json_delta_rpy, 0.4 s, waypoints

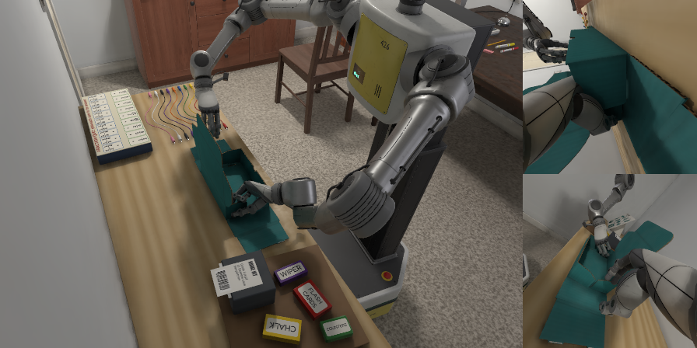R 551 -226 114, 9 24 -97, 8 97 24, 45, tips 14 20 134, 25 81 136, 7 81 135, -11 43 71. L 571 78 28, 86 9 -51, -10 99 0, 0, tips 17 -42 133, 26 -56 134, 6 -56 133, -11 -46 60. Base. Camera 779 806 911, -27 -67 -69, -94 35 3

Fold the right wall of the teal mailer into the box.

{"right": {"position": {"x": 12.5, "y": -52.6, "z": -45.0}, "rotation": {"roll": 9.5, "pitch": 2.7, "yaw": -5.9}, "grip": 0.44, "thumb": {"thumb_x": 0.5, "thumb_y": 0.1, "thumb_z": 0.0}, "index": {"index_x": 0.1, "index_y": 0.1, "index_z": -0.7}, "middle": {"middle_x": -0.3, "middle_y": 0.0, "middle_z": -0.5}, "ring": {"ring_x": 0.0, "ring_y": 0.0, "ring_z": 0.1}}, "left": {"position": {"x": -2.3, "y": 2.6, "z": -9.9}, "rotation": {"roll": 0.1, "pitch": -3.3, "yaw": -0.5}, "thumb": {"thumb_x": 2.9, "thumb_y": -24.9, "thumb_z": -11.6}, "index": {"index_x": -3.5, "index_y": 11.0, "index_z": -4.5}, "middle": {"middle_x": -0.1, "middle_y": 11.1, "middle_z": -5.9}, "ring": {"ring_x": 0.1, "ring_y": 1.6, "ring_z": 1.6}}}
